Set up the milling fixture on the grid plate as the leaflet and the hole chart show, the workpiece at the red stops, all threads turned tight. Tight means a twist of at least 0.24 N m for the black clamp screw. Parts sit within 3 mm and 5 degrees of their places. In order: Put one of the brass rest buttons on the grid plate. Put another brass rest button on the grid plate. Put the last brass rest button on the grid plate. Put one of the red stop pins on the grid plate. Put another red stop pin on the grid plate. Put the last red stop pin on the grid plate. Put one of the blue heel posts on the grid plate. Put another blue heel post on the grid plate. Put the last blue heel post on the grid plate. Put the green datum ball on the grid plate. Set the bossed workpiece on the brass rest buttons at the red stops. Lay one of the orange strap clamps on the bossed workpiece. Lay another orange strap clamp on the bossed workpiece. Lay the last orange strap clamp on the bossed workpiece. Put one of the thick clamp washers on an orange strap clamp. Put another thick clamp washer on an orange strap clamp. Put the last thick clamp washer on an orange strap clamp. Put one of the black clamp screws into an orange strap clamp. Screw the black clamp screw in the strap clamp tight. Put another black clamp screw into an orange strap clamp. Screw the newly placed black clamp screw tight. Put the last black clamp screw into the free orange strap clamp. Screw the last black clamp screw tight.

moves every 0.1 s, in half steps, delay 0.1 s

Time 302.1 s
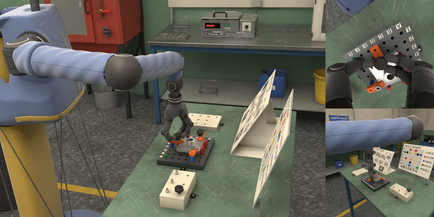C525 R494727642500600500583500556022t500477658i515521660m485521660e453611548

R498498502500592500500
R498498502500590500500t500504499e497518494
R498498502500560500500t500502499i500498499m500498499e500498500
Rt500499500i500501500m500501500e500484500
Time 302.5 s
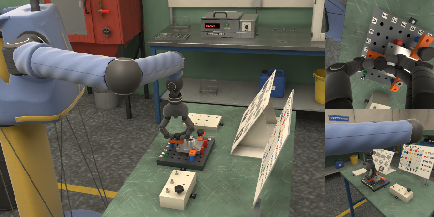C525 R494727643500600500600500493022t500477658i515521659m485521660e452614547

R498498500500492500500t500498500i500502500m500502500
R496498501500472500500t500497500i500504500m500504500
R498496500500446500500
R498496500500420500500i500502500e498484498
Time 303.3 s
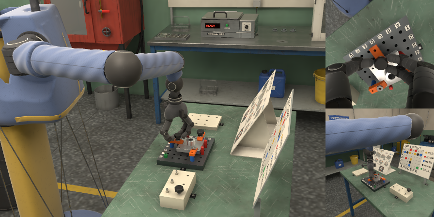C525 R494727642500600500575500566031t500473659i515526660m485525660e453609548

R500496502500406498500
R500498502498406500500e503486506
R500498502498406500500
R500498502500406500500e501484506
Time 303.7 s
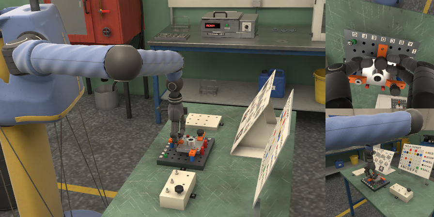C525 R495727642500600500513500599031t500473659i515526660m485526660e453604549

R498498502500404500500
R498496502498406500500
R501496504498406500500e503482508
R501498504500406500500
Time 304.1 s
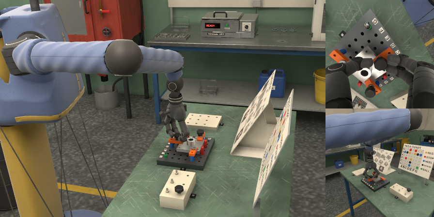C525 R495727642500600500444500583031t500473659i515526660m485526660e454600551

R499498504500406500500e501482506
R499496504500406500500
R499496504500406500500
R498498502500406500500e501482508
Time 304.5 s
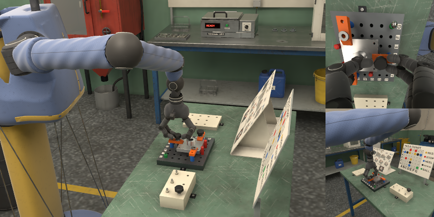C525 R495727642500600500401500517031t500473659i515526660m485526660e454595553

R498498502500406498500
R499496504500406498500
R497498505498406500500e504480512
R499496504498404500500
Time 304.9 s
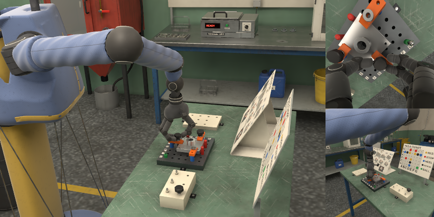C525 R495727642500600500411500455031t500473659i515526660m485526660e455591555

R499496504500406500500
R497496505500406500500e499480508
R496496501500406500500
R496496503500406500500e500476510
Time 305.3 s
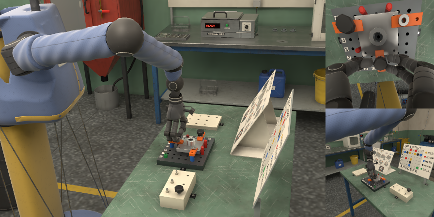C525 R495727643500600500471500404031t500473659i515526660m485526660e455585558

R496498503500406500500
R497496505500406500500
R496498501498410500500t500505500i500496500m500496500
R496498501500426500500i500495500m500495500e499510494
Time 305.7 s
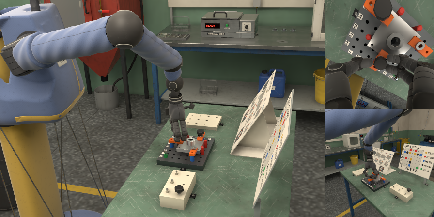C525 R494727643500600500532500405031t500473659i515526660m485526660e456581561

R498498502500446500500t500500499m500495500e497524484
R498498500500472500500t500498500i500501500m500495500
Rt500500499i500499499m500499499
Rt500504499i500498499m500498499
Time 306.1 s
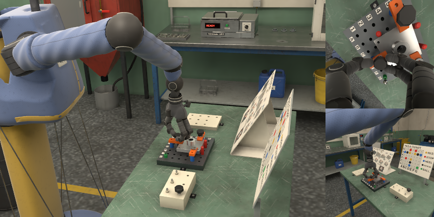C525 R494727642500600500562500421026t500474659i515523660m485521660e455582560

hold
R498496502500508498500i500497499m500497498
R498498502500542498500
R498498502500578500500t500504498i500496499m500496498
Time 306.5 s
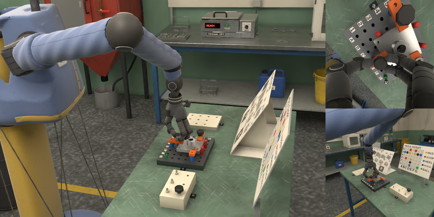C525 R494727643500600500556500417024t500476658i515522660m485521660e455582560

R500496502502594500500
R500498502502596500500t500505498i500496499m500496499e498526486
R501498504500596500500t500506498i500496499m500496499
R500498502500596500500
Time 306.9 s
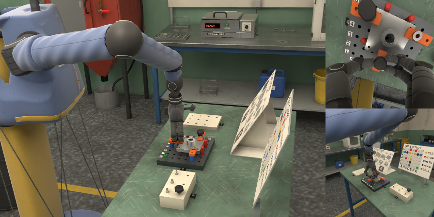C525 R495727643500600500481500402022t500476658i515522660m485520660e455588556

R500498502500598500500i500495498e498528486
R500498500500596500500m500495498
R500498500500598500500e498524488
R500498500500598500500
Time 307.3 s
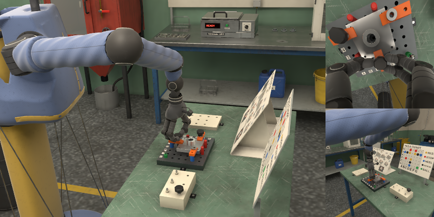C525 R495727643500600500426500433022t500476659i515521660m485520660e455593554

R500498500500596500500
R498498500502596498500e493524485
R498498498500598498500
R498498498500596500500
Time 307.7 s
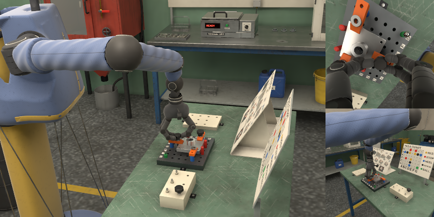C525 R495727642501600500400501510022t500476659i515521660m485520660e454598552

R498498500502596500500e496524490
R498498498502596500500
R496498499502596500500e494520489
R496498499500598500500
